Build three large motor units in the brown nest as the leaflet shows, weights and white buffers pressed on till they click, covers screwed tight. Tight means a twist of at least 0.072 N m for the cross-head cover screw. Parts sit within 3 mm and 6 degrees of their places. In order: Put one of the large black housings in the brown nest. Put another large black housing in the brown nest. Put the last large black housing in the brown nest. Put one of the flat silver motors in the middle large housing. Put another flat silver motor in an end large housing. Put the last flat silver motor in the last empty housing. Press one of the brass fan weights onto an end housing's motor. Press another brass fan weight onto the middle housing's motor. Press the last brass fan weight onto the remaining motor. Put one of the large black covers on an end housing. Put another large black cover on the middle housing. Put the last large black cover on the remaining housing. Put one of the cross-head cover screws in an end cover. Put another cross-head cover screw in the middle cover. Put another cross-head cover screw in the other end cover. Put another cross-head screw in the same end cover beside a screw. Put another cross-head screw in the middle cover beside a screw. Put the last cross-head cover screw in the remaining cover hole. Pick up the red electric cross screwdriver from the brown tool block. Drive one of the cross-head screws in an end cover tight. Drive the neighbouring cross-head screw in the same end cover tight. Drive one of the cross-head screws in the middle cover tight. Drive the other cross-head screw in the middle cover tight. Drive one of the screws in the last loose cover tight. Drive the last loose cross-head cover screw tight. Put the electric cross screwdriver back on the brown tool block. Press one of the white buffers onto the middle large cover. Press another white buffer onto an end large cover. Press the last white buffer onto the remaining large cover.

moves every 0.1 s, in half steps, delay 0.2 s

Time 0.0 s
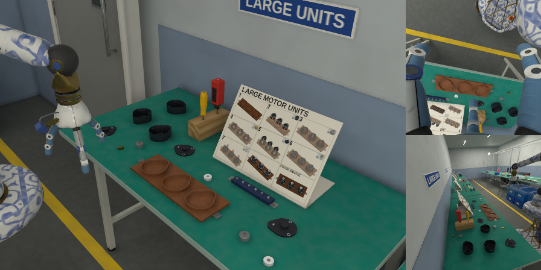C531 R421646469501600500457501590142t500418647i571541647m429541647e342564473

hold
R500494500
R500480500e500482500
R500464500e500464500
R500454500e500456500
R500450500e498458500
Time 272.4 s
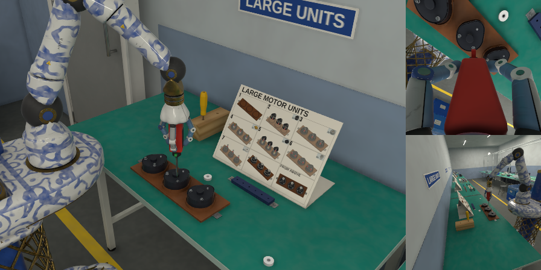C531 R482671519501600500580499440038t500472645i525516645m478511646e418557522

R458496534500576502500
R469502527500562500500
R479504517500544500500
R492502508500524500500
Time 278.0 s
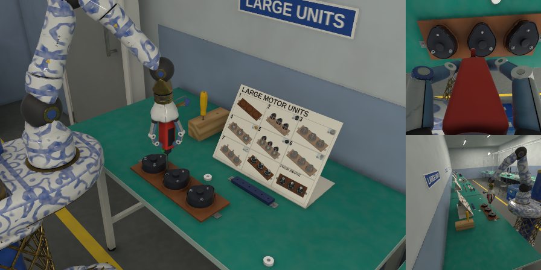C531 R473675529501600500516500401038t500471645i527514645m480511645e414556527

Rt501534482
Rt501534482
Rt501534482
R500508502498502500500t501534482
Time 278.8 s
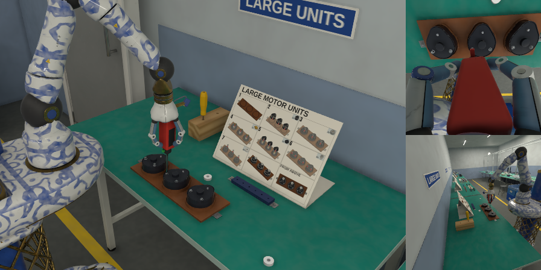C531 R473675529501600500516500401039t500472645i528514646m481513645e414556527

Rt502533482i457476470m512478489
Rt502533483
R504500500500496498500t502533483i456477470m512477489
R504498500500478498500t502533483
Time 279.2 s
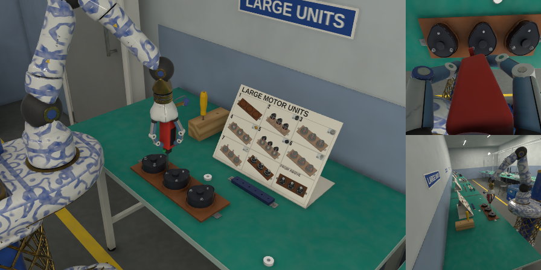C531 R473675529501600500518500402039t500472645i533511646m485515645e413556527

R502498500500464500500t502533483m513477488
R500498500498458500500t502533483i456475467
R500498500498456498500t502533483i458473466m517480487
R500498500500456498500t502533482m520482486
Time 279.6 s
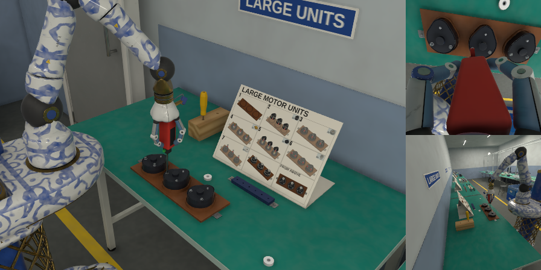C531 R473675529501600501538500407038t500472645i527515646m480511646e414556526

R500498500500464500500t502534482i464469467m523485486
R500498500500480500500t501534482i467468468m526488486
Rt501534482i469467470m528490486
Rt501534482i470467471
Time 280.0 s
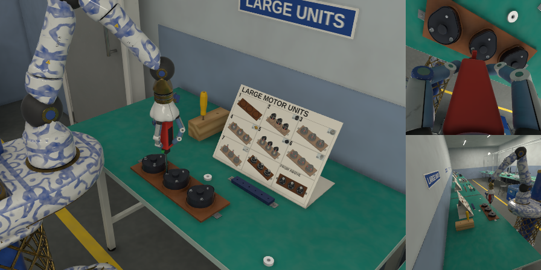C531 R473675529501600500563500422039t500471645i519518644m474507646e414555524

Rt501534482i471466471m528490486
hold
hold
R500498500500496498500t501534482i471465471m528491486
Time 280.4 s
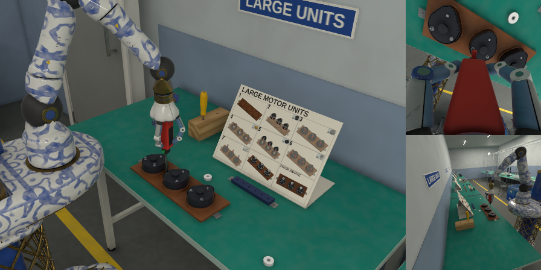C531 R473675529501600500564500423038t500471645i520518645m475508646e414555524

R500498500500492498500
R500498500500492500500
R502496500
R500484500
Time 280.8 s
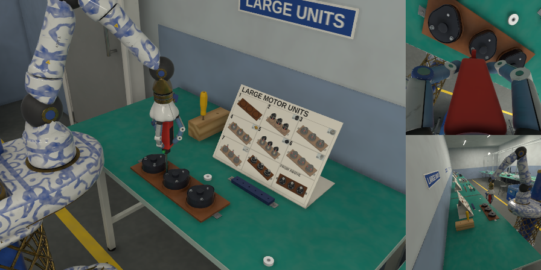C531 R473675529501600500566499425038t500471645i523516645m477509646e414555524

R498470502500504500500
R483468513500524500500
R465476528500546502500
R450486540500556500500t501534482i468466471m525490487
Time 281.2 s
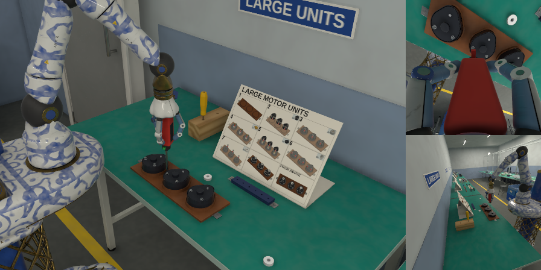C531 R473671529501600500565500424038t500471645i524516645m478510646e412555523

R448494544500554500500
R458500534500544502500
R475504521500532502500
R488504509500518500500
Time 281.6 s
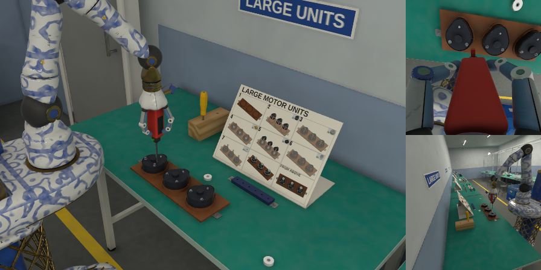C531 R463669538501600500531500405038t500471645i526514646m480511646e404552521

hold
R498498500
Rt501534482i464469470m521487487
hold
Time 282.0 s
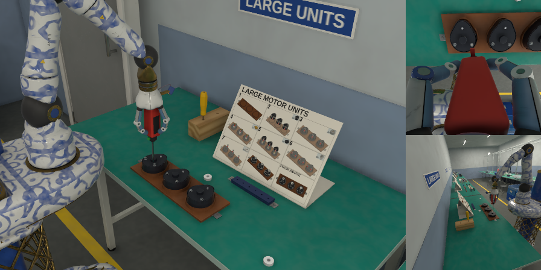C531 R460670540501600500520500402038t500471645i528514646m481512645e403552521

R502506506
R505516512500500498500
R506514510
hold
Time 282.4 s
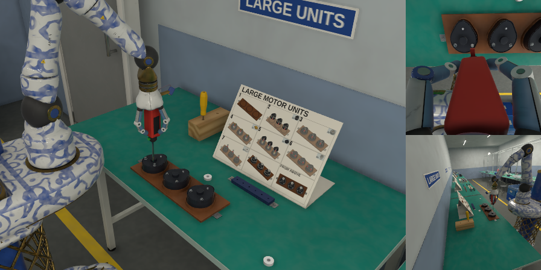C531 R460670540501600500520500402038t500471645i528514646m481512645e403552522

hold
hold
Rt501534482i464470470m520487488
R500502500t501534482
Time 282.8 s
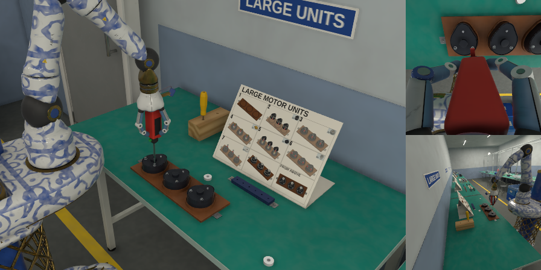C531 R461672541501600500520500402038t500471645i528514646m481512645e405553524

R500506500t501534482
R500508500t501534482
R500508500t501534482
R500508500t501534482
R500510500500502500500t501534482
